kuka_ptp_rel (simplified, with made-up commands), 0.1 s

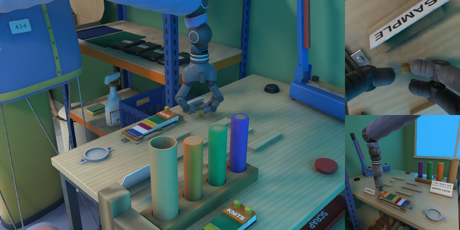R joints 105 -5 -109 90 -70 15 136, 678 252 21, 0 -1 -100, 66 75 -1, 18, tips 0 -21 158, 15 19 160, -15 20 160. Torso joints 630. Camera 1415 -709 603, -60 67 -44, 75 66 -2

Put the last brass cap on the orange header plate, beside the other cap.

PTP_REL {A1 -0.38, A2 -0.09, A3 -0.18, A4 -0.10, A5 0.14, A6 -0.34, A7 -0.01}
GRIP(17.4)
